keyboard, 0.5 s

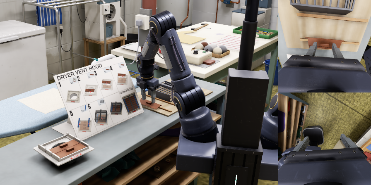R 791 576 1814, 0 100 0, 99 0 -17, 110. L 66 786 1824, 9 99 10, 76 -1 -65, 52. Base. Camera 1690, 1 38 92, 100 -2 0

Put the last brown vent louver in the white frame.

L> f11 x37
